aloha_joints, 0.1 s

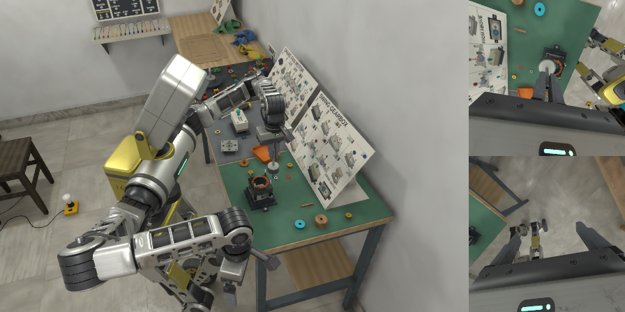R joints -19 128 34 105 -53 89 -147, 380 -308 292, 0 0 -100, 0 -100 0, 110. L joints 107 48 -80 113 -71 105 8, 374 182 258, 1 0 -100, -86 -50 -1, 8. Torso joints 388. Base. Camera 513 -693 1055, -23 71 -67, 96 26 -5
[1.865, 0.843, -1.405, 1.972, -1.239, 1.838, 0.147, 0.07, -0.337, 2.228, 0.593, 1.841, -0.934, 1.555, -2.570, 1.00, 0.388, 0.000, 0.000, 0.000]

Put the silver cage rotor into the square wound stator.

[1.850, 0.945, -1.383, 2.142, -1.201, 1.822, 0.218, 0.00, -0.339, 2.230, 0.594, 1.839, -0.934, 1.554, -2.570, 1.00, 0.388, 0.000, 0.000, 0.000]
